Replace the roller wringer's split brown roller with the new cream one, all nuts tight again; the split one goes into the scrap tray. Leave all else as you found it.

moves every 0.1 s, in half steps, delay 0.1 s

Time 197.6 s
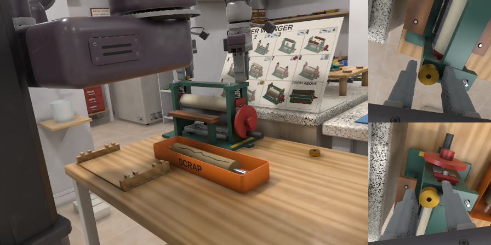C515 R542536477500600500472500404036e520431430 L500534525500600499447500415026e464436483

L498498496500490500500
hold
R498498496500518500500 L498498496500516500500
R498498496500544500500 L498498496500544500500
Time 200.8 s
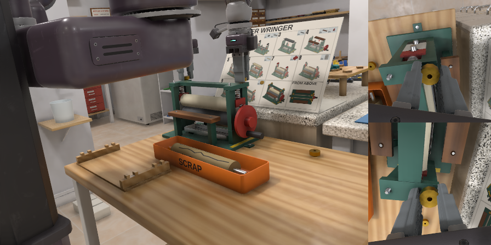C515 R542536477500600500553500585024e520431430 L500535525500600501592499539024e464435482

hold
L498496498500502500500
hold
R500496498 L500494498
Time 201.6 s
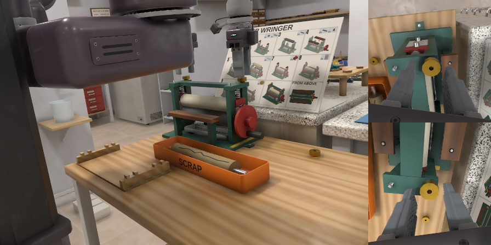C515 R543531476500600500553500585038e520427428 L498526523500600501587500549038e462429480

R547512445 L459474428500438500500
R562536432 L447504409498426502500
R569552425500496498500 L442534401498420502500
R569562425500488498500 L443556405498418502500
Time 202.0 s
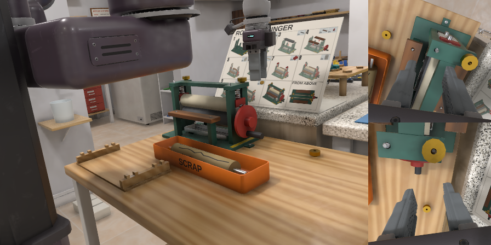C515 R557539461500600500551500586038e528429423 L487528504500600501546499589038e457418471

R566568429500458498500 L445574413498418502500
R562572432500426498500 L450586422500418502500
R560578434500410498500 L457598434500416500500
R556582438500408498500 L467606445500416500500
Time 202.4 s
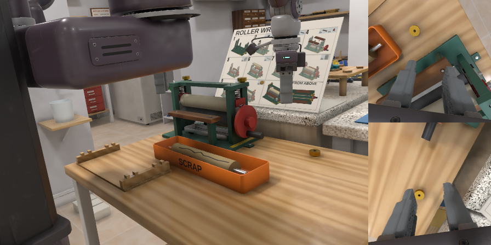C515 R569553448499600500510500600038e540439419 L478545490500600501494499600038e459424470

R553588445500408498500 L474612456500418500500
R546590451500410498500 L479612468500420500500
R529580465502424498500 L486600481500430500500
R514564481502444498500 L491582491500444498500
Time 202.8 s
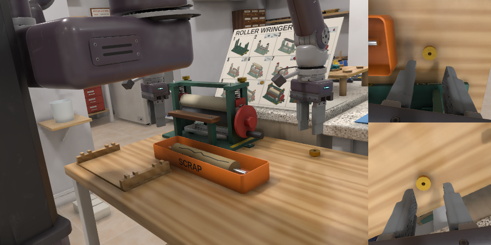C515 R578571438499600500449499586038e549454415 L474569483499600499440500580038e465443474

R505536491500468496500 L496546496502468498500
hold
hold
L498498498500500500500
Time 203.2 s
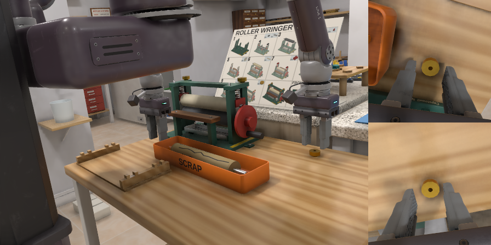C515 R579576437500600500438500578038e550459415 L474574483500600500430500571038e466449475

hold
hold
hold
R498498500
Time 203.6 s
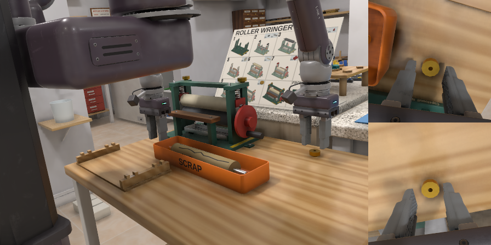C515 R579576437500600500438500578038e550459415 L474575483500600500429500571038e466449475

hold
R498498502
hold
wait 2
R498510498 L498510502
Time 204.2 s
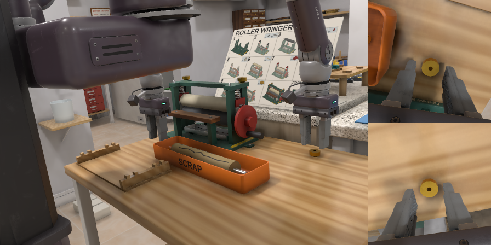C515 R579576438500600500438500578038e550459416 L474575483500600500429500571038e466449475

R498522496 L498522504502502500500
R498526498502500500500 L500530504
R498524500 L500528502
R498516500 L498516498
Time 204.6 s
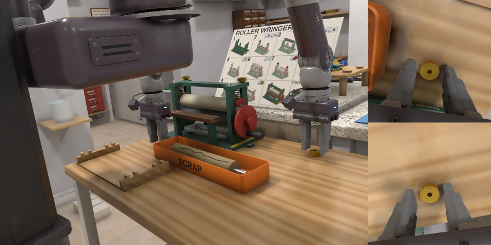C515 R579581437500600500438500578038e550464416 L474580484500600500430500571038e467454477

R498504498500500500462 L498504498502500500462
hold
hold
L498498498500500500500
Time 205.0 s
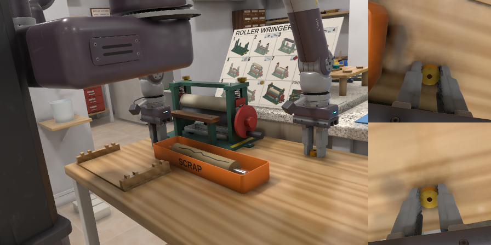C515 R578582437500600500438500578024e550465416 L474581484500600500430500571024e467455476

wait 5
L498498500
hold
hold
hold
R498472500500494500500 L498478500500498500500
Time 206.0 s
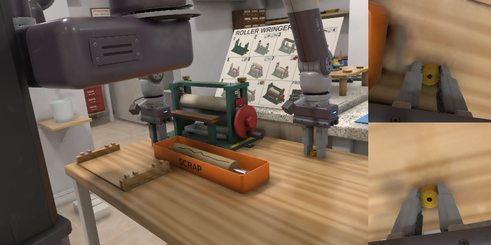C515 R579582437500600500438500578024e550465416 L474581484500600500430500572024e467455476

R498444500500482500500 L498454500500488500500
R496416500500450500500 L498434500500458500500
R492400501500416500500 L498426500500428500500
R486390505500396500500 L500420504500410502500e478432478
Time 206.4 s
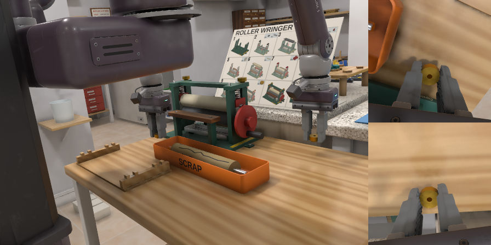C515 R578564438500600501410500543024e548450414 L474567484500600500409500541024e465443474

R481388508498390500500e485448495 L503418508500404502500e474432476
R475390514498390500500 L503416510500402500500
R466390519498390500500 L503416512500402500500
R458394524498390500500 L506418516498400502500
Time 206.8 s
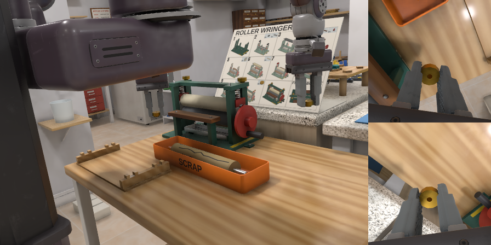C515 R572541441501600500406500465024e540432412 L475549486500600501404500471024e459428469

R451400529498390502500 L508420519498400502500
R443408534500390502500 L513420527500402500500
R433416539500390502500 L515424533500402500500
R424426546500390500500e451448511 L520430540500400502500e489480495
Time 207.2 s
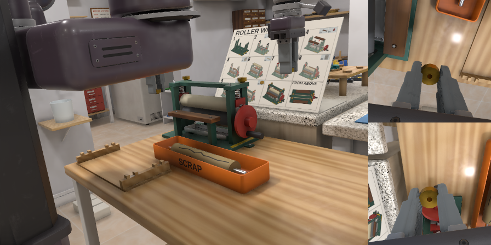C515 R562525448500600500452500412024e528418411 L477534491500600500441500419024e454417466

R418438550500390500500e473472511 L523438548500402502500e494478505
R411458557500390502500 L526448558502402500500
R407476557500390502500 L530462565502402500500
R409500557500392502500 L533478569500404500500
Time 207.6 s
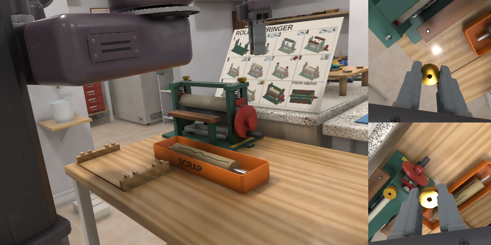C515 R542515461501600499539499408024e518413414 L484523505500600499519499402024e453415468

R417524552500396502500 L533490569502408500500
R441544536502412502500 L525502556502426500500
R466548519502432502500 L518506538502446500500
R484532506502460500500 L510504517502472500500
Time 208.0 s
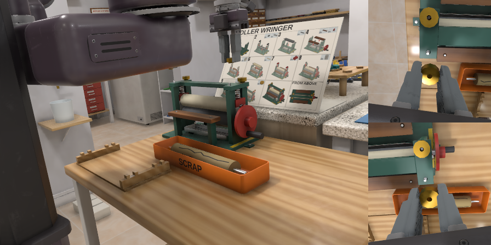C515 R532523468500600499581499442024e513418421 L489523516500600499561499421024e456421475

L502500504502490500500
hold
hold
hold
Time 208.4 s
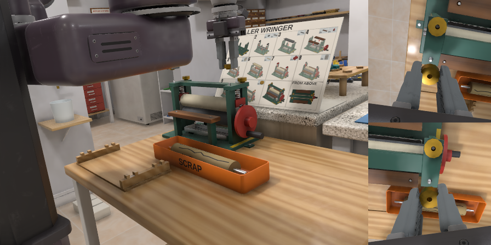C515 R531525468501600500585499447024e512418422 L489524516500600500565500424024e456421475

hold
hold
hold
R500498496 L499496494
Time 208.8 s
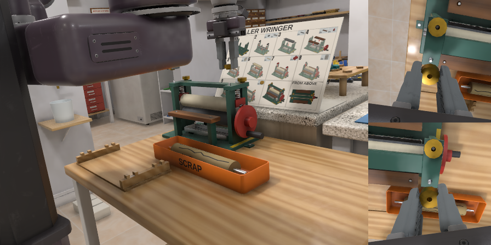C515 R532525468501600500585499447024e512418422 L489524517500600500565500424024e456421475

R499498494 L501496494
hold
hold
hold
R500520498500500502500 L498518498
